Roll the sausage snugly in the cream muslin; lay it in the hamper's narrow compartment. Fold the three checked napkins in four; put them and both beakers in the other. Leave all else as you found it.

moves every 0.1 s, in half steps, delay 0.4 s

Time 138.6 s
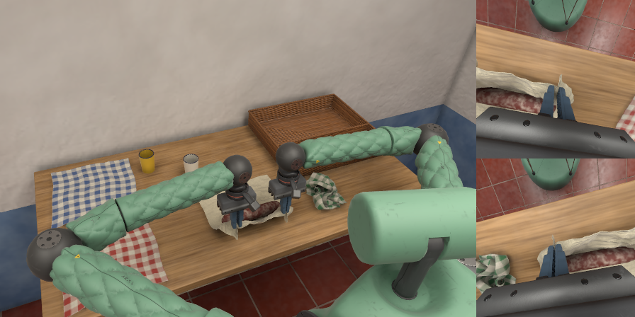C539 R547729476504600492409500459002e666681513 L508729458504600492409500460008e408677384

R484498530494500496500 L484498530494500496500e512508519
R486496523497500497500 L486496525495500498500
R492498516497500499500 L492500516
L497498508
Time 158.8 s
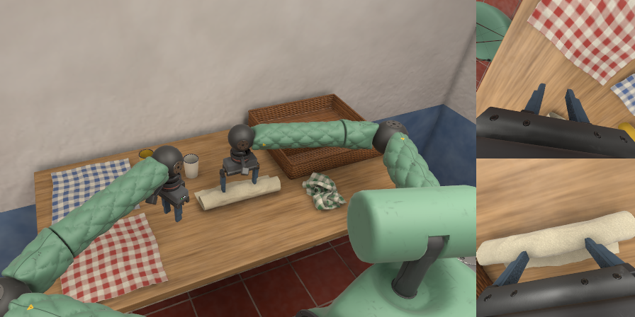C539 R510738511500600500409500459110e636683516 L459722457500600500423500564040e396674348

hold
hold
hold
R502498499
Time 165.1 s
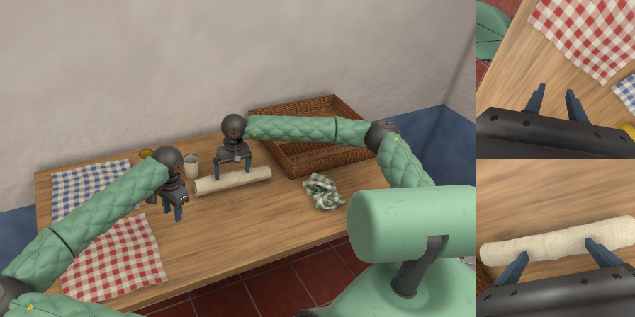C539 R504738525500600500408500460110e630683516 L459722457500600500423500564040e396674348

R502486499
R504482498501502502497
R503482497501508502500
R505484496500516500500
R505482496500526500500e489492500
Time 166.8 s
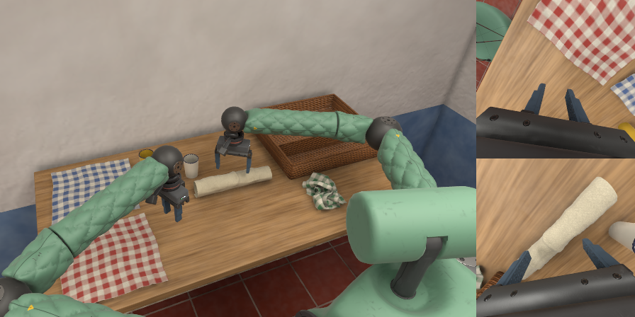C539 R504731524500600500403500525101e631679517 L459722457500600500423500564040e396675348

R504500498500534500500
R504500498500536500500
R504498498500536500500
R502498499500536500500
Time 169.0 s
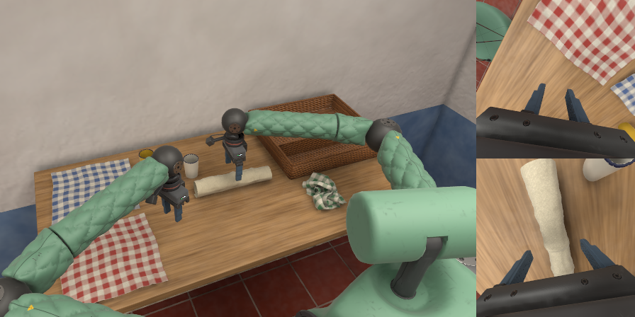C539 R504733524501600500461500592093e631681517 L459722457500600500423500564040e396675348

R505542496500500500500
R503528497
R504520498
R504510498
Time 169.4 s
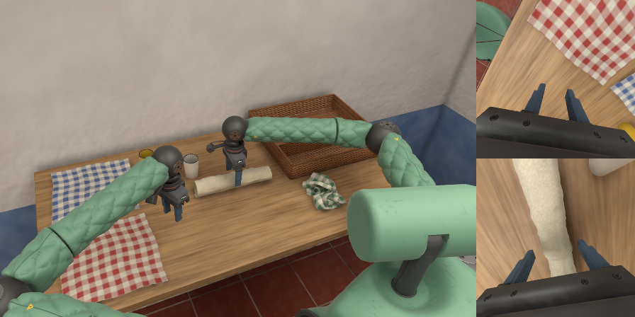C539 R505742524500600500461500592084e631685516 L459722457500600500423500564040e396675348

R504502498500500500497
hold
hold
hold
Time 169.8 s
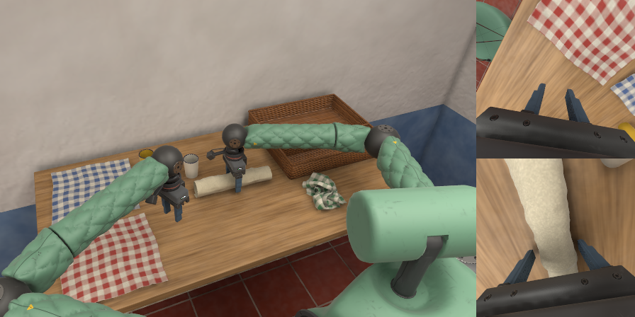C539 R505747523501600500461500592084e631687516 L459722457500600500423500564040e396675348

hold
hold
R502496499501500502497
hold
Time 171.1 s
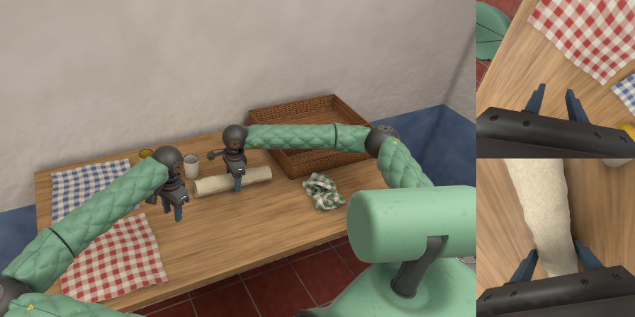C539 R505747523500600500461500592069e631687516 L459722457500600500423500564040e396675348

hold
R502498499500500500497
hold
R502496499501500502497
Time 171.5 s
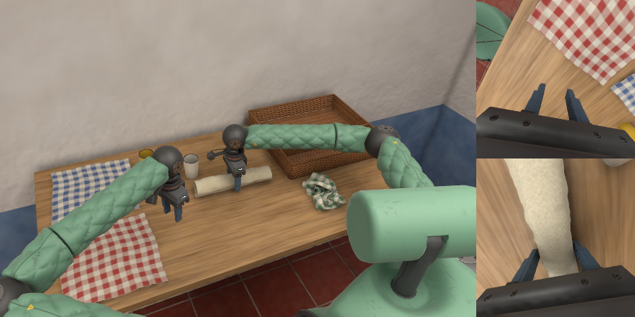C539 R505747523501600500461500592063e631687516 L459722457500600500423500564040e396675348

hold
R504498498500500500497
hold
R502498499500500500497
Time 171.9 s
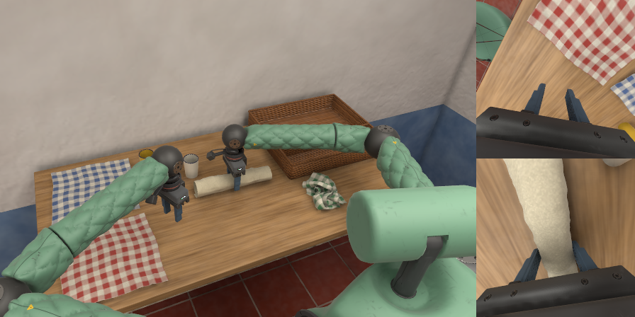C539 R505747523500600500461500592057e631687516 L459722457500600500423500564040e396675348

R502496499
R502496499500500500497
hold
R502496499500500500497
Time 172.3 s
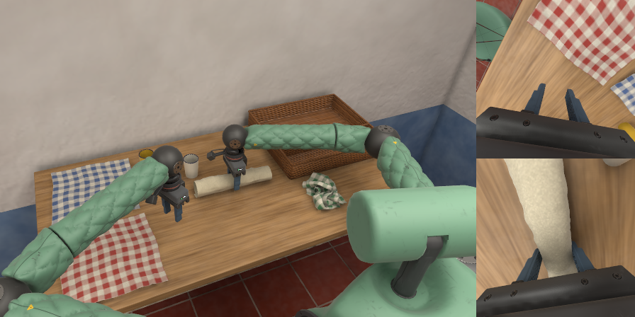C539 R505747523501600500461500592051e631687516 L459722457500600500423500564040e396675348

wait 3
R504482498
R504466498
R504450500
R506436500
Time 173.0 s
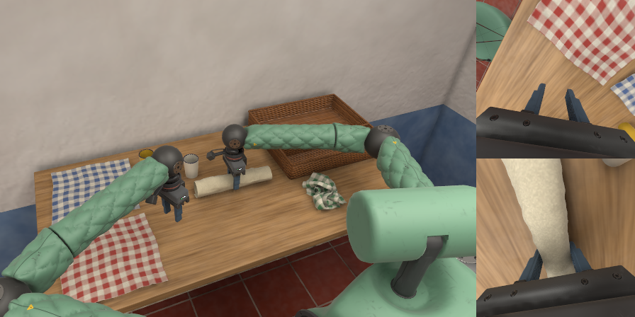C539 R505747523501600500461500592048e631687516 L459722457500600500423500564040e396675348

R509430501
R512434502
R518440506
R521440509
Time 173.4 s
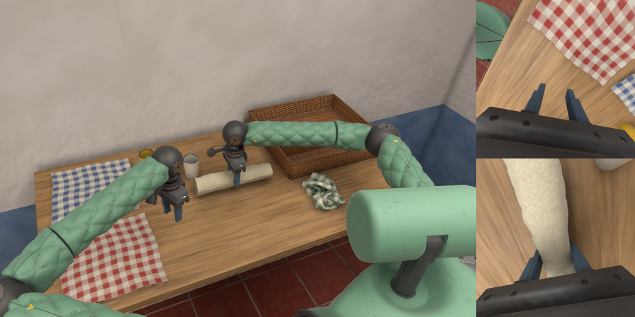C539 R505741523501600500461500592048e632683516 L459722457500600500423500564040e396674348

R523444510
R523450508
R522460506
R518472506
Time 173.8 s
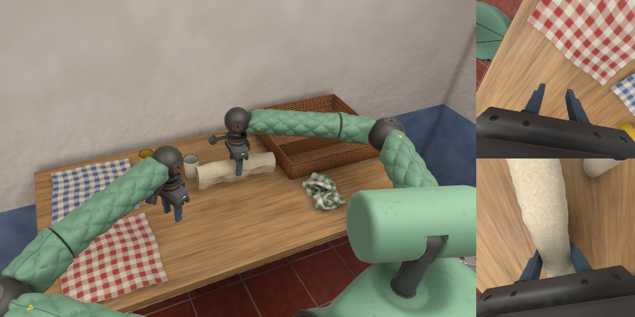C539 R508728524501600500461500592048e635678517 L459722457500600500423500564040e396674348

R510484503
hold
hold
hold
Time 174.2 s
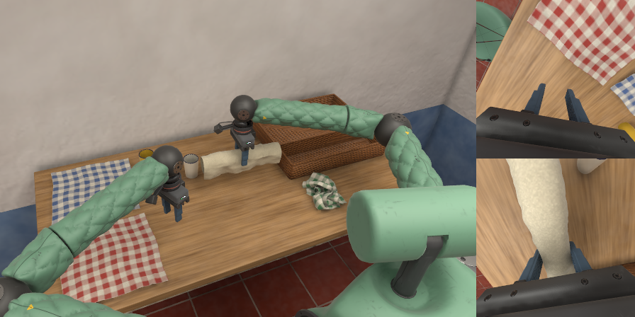C539 R512719526501600500461500592048e638674517 L459722457500600500423500564040e396675348

hold
hold
hold
hold
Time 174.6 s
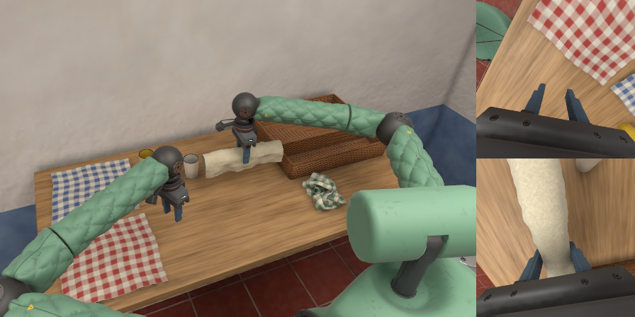C539 R513718526501600500461500592048e638674516 L459722457500600500423500564040e396675348

hold
hold
hold
hold
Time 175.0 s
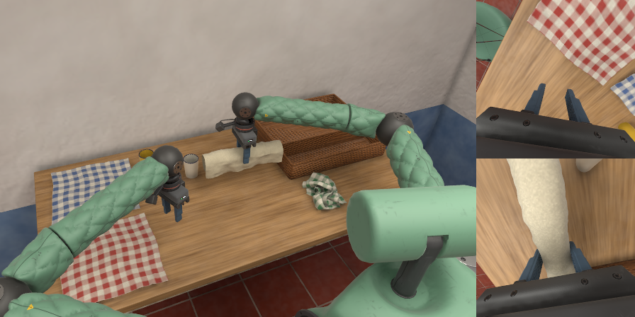C539 R513718526501600500461500592048e638674516 L459722457500600500423500564040e396675348

hold
hold
R521486509
R541474520
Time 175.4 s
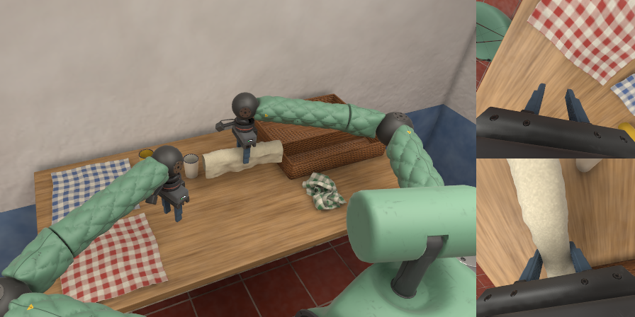C539 R513718526501600500461500592048e638674517 L459722457500600500423500564040e396675348

R560464531
R573462537e552488496
R581470540e558492494
R581482538500498500500e562502492
R581490540e559506491
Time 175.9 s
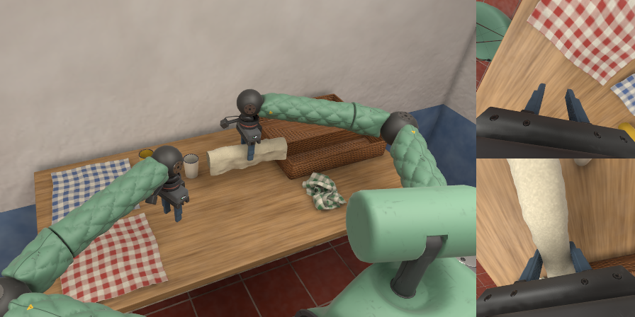C539 R520714530501600500461500592048e645673516 L459722457500600500423500564040e396674348

R582492542e556502490
R587498542
R585496543
R587496544
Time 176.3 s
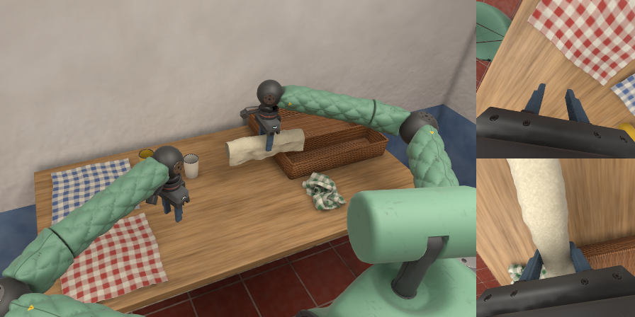C539 R537710539500600500461500592048e660671514 L459722457500600500423500564040e396674348

R587496542
R587496542500498500500
R582496542
R582498542e544500482
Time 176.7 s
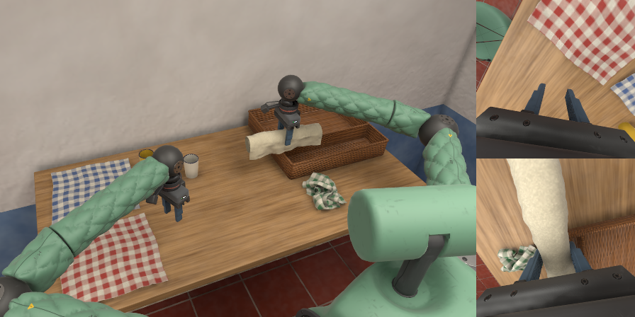C539 R555711548500600500461500592048e675672510 L460722457500600500423500564040e396674348

R579498541 Le503506512
R579496539e531508487
R577496540e533508484
R573512537
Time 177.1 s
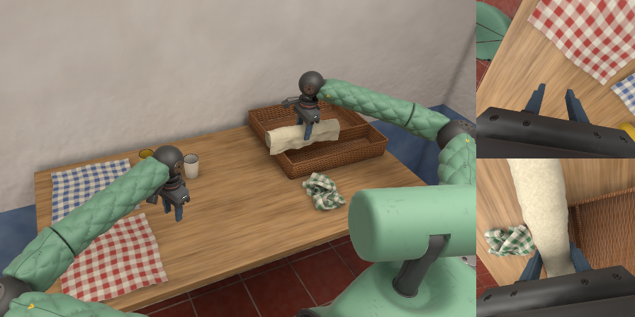C539 R574711558500600500460500592048e688673505 L460722457500600500423500564040e396675348

R572516538
R560526531
R554540526
R540536518
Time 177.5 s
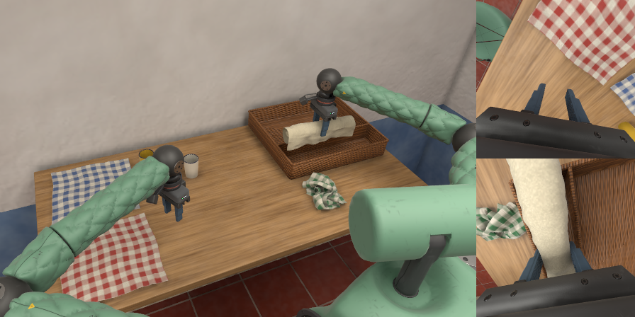C539 R591713567500600500460500592048e698674500 L460722457500600500423500564040e396676348

R528524515
R513510505
hold
hold
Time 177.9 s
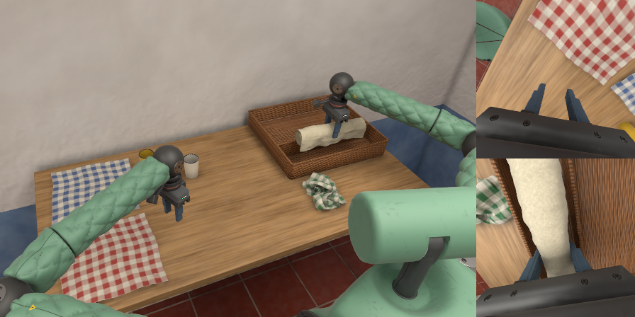C539 R603721573500600500460500592048e704677497 L460722457500600500423500564040e396675348

hold
hold
hold
hold
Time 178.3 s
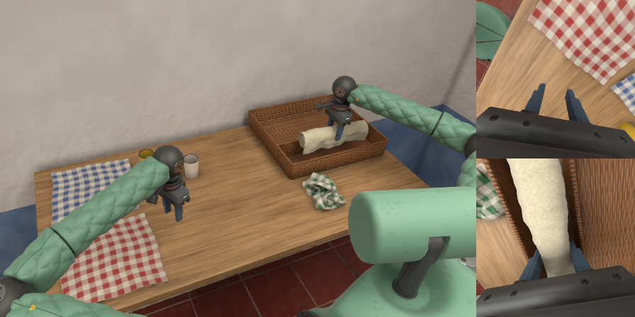C539 R604723574500600500460500592048e705677496 L460722457500600500423500564040e396675348

R497492497
hold
hold
hold
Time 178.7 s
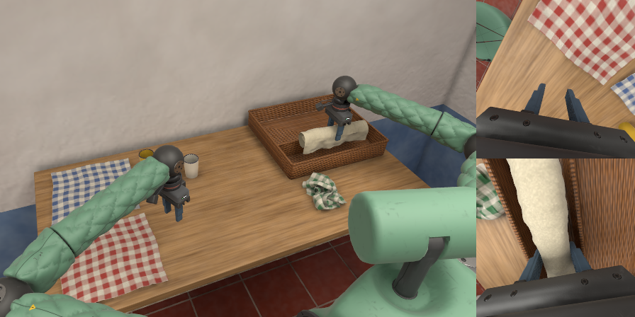C539 R604723574500600500460500592048e705677496 L460722457500600500423500564040e396675348

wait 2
R499502498
R498512501
R497524503
R497530503
R498530501
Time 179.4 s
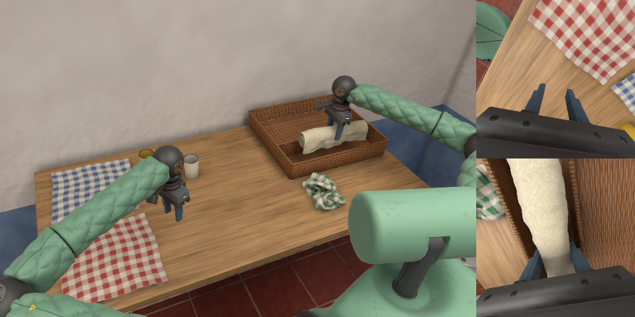C539 R604723574500600500460500592048e704677497 L460722457500600500423500564040e396675348

R498528496
R501528493
R503528490
R507528484
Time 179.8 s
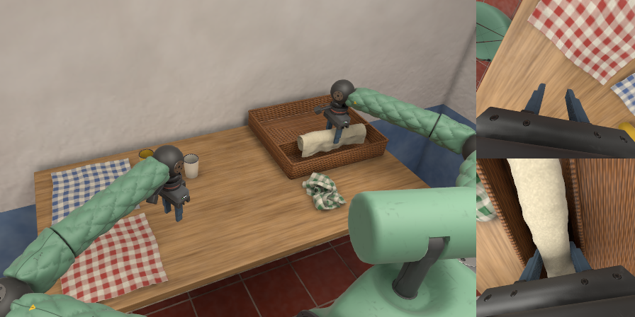C539 R604730575500600500460500592048e704680497 L460722457500600500423500564040e396675348

R508526482
R508522482
R506520482
R505514485
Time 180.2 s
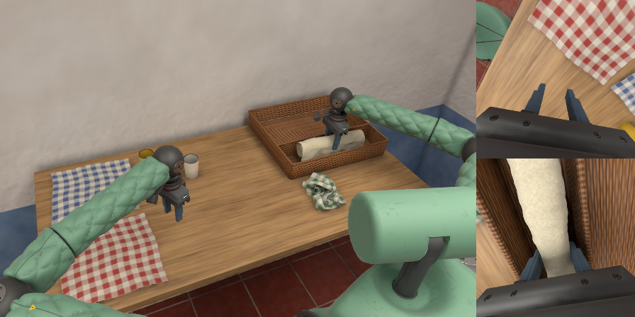C539 R604737574500600500460500592048e705682496 L460722457500600500423500564040e396675348

R503508490
R501500493
R500496496
hold
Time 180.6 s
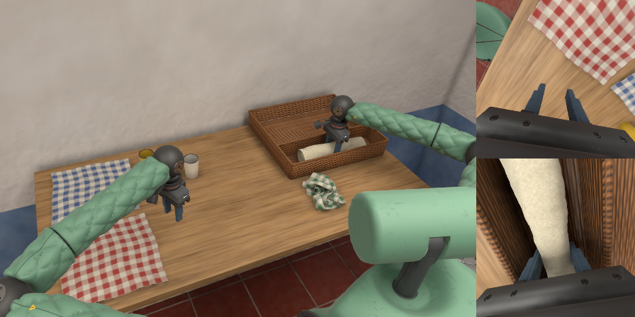C539 R606743571500600500460500592048e708684494 L460722457500600500423500564040e396675348

hold
R499496498
R500500496
hold
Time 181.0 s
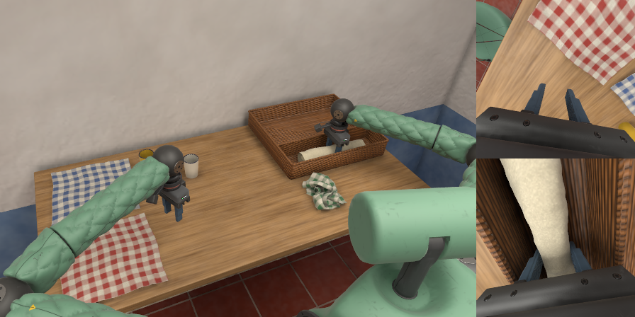C539 R606745570500600500460500592048e708684494 L460722457500600500423500564040e396675348

hold
hold
hold
hold
R501498497
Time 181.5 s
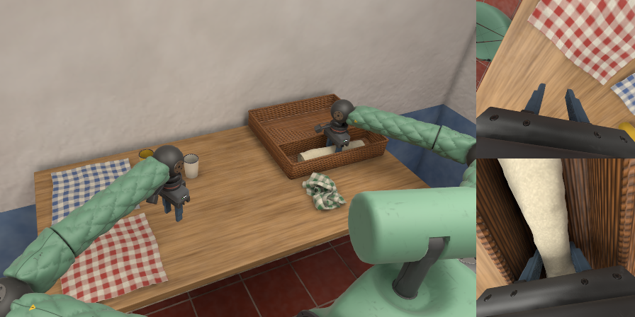C539 R606745569500600500460500592048e708684494 L460722457500600500423500564040e396675348

R500500496
hold
hold
R499498498
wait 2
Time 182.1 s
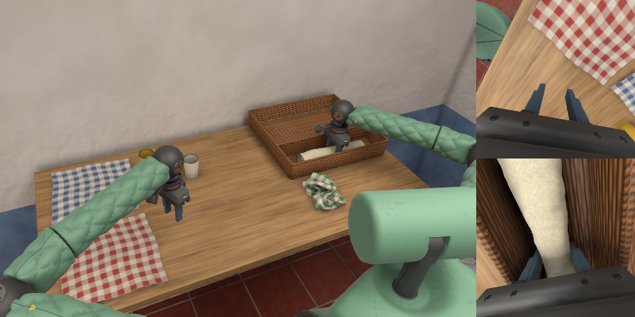C539 R606746569500600500460500592048e708684494 L460722457500600500423500564040e396675348

R501498497500500500508
R501496497
hold
hold
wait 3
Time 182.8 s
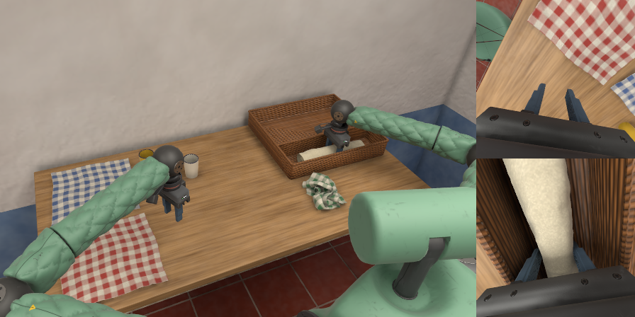C539 R606746569500600500460500592056e708684494 L460722457500600500423500564040e396675348

hold
R497496499500500500507
R496494502
R498490501
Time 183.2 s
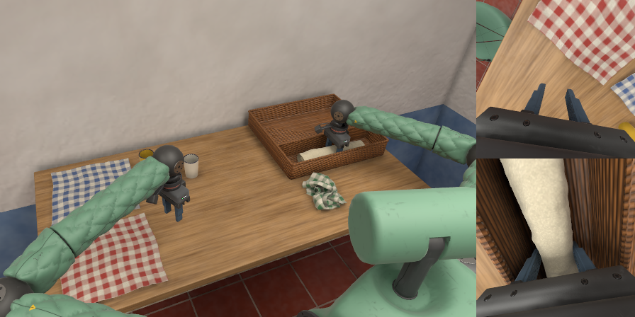C539 R606746569500600500460500592056e708684494 L460722457500600500423500564040e396675348

R498482501
R497470499
R497460499e485484511
R499444498e487480510
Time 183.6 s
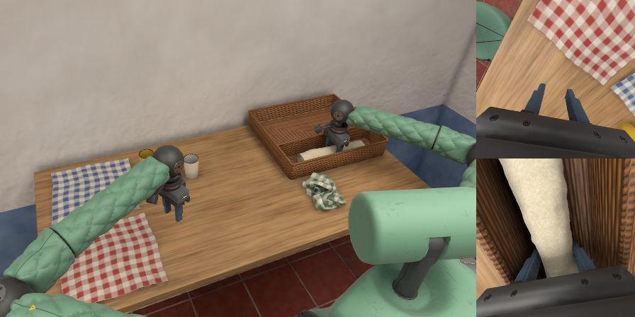C539 R606746570500600500460500592063e708684494 L460722457500600500423500564040e396675348

R499430498
R498422494
R495422493
R497450493
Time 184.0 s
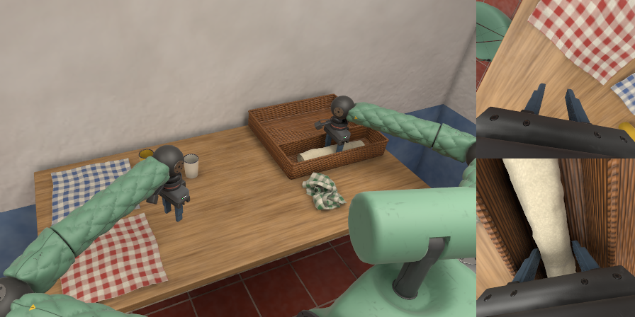C539 R606739570500600500460500592063e708681494 L460722457500600500423500564040e396676348

R498482496
hold
hold
R490488480
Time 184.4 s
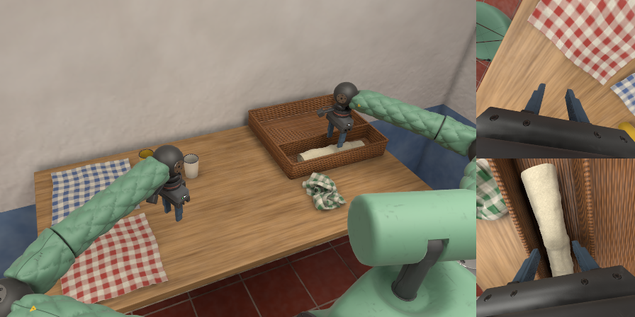C539 R605724570500600500460500592063e707678495 L460722457500600500423500564040e396676348

R478480462
R466472445
R460470434
R456472425
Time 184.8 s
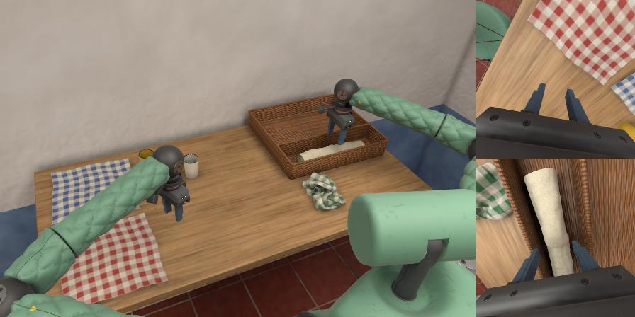C539 R605724569500600500460501592063e707678495 L460722457500600500423500564040e396676348

R459478426
R457486422
R459492422e481498512
R459496422e481492512 Le504504509
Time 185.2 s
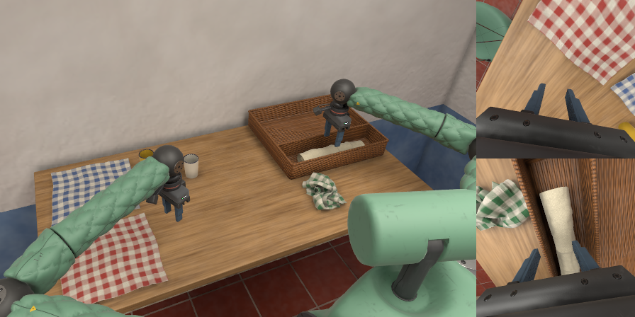C539 R598719558500600500460500592063e707677495 L460722457500600500423500564040e396676348

R461496421e481498512
R463500420
R461498421
R463504420
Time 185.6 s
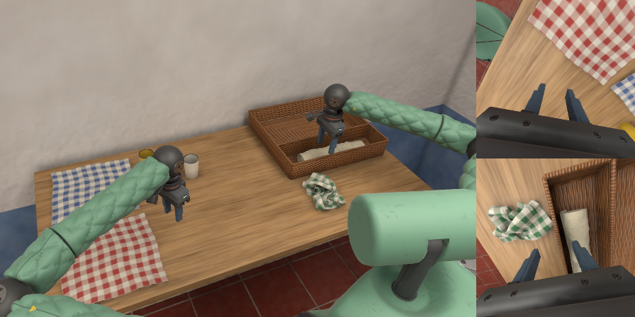C539 R589716542500600500460500592063e705675496 L460722457500600500423500564040e396675348

R463502420
R465502426e472496516
R470504432
R477502444
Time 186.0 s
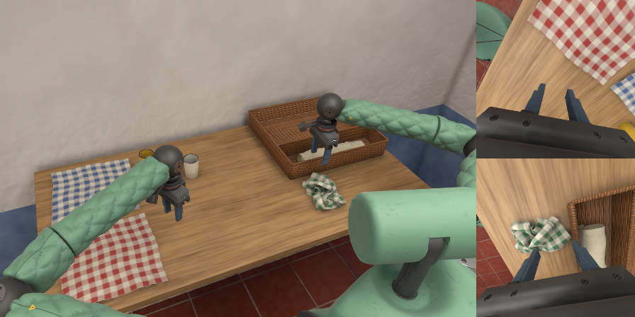C539 R580717525500600500460500592063e702676498 L460722457500600500423500564040e396675348

R484502461
R492500480
hold
R501498497
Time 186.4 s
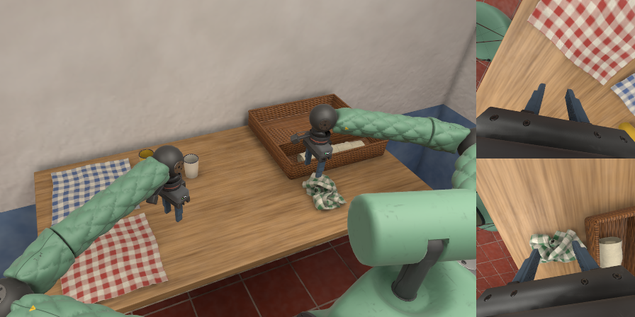C539 R573719510500600500460500592063e698675500 L460722457500600500423500564040e396676348

R501498497
hold
hold
R506510508500498500497
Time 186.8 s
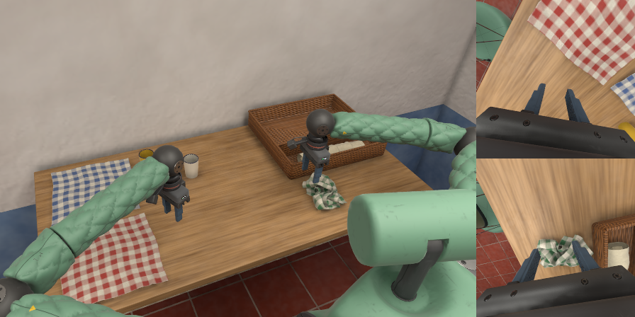C539 R572719507500600500460500592063e697676501 L460722457500600500423500564040e396676348

R512524519500494500500
R518538527500492500500
R518548529502492499497
R514556524502490499500
R509558518500490500497
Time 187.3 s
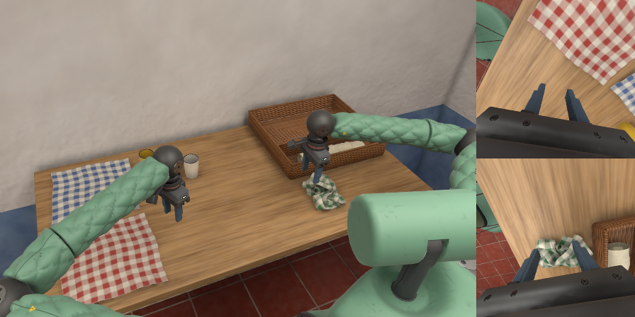C539 R573722509500600499458501591060e698677500 L460722457500600500423500564040e396676348

R505554511e496520502
R502548504501500502497e494514502
R502538499
R501528497500500500497
